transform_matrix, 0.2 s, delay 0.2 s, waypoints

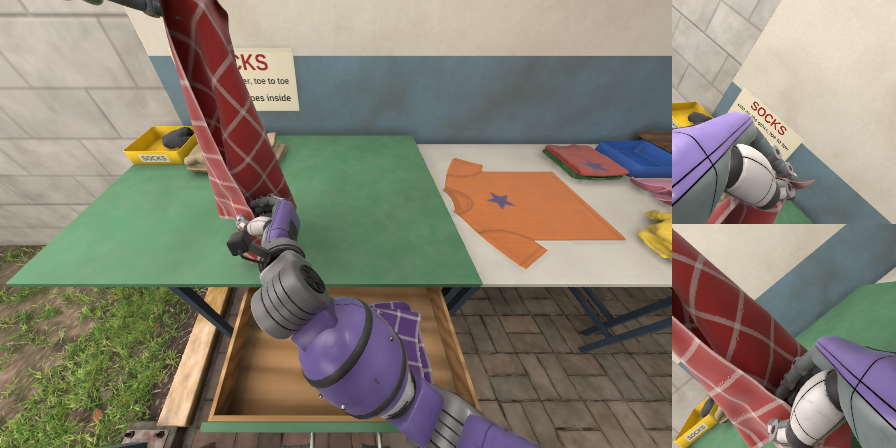R 473 163 985, 48 82 -31, 86 -51 0, 24, tips 16 30 123, 21 67 124, 4 70 125, -13 68 122. L 533 161 1281, 64 -69 -33, -74 -68 0, 0, tips 15 -43 124, 22 -52 126, 4 -47 126, -13 -47 122. Base. Head 0 48. Camera 173 0 1286, 67 0 -74, 0 -100 0
right matrix: 0.153 0.862 0.484 0.473 0.264 -0.508 0.820 0.163 0.952 0.003 -0.305 0.985; gripper: 0.024; thumb: 0.016 0.030 0.123; index: 0.021 0.067 0.124; middle: 0.004 0.070 0.125; ring: -0.013 0.068 0.122
left matrix: 0.226 -0.737 0.637 0.533 -0.246 -0.676 -0.695 0.161 0.943 0.001 -0.334 1.281; gripper: 0.000; thumb: 0.015 -0.043 0.124; index: 0.022 -0.052 0.126; middle: 0.004 -0.047 0.126; ring: -0.013 -0.047 0.122
base: 0.000 0.000 0.000
head: -0.001 0.837

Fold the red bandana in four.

right matrix: 0.153 0.862 0.483 0.475 0.265 -0.507 0.820 0.170 0.952 0.002 -0.306 0.980; gripper: 0.020; thumb: 0.016 0.031 0.123; index: 0.021 0.064 0.125; middle: 0.004 0.065 0.125; ring: -0.013 0.065 0.122
left matrix: 0.226 -0.737 0.637 0.533 -0.245 -0.676 -0.695 0.161 0.943 0.001 -0.333 1.282; thumb: 0.021 -0.081 0.102; index: 0.018 -0.026 0.113; middle: 0.006 -0.035 0.118; ring: -0.012 -0.048 0.122
head: -0.001 0.835
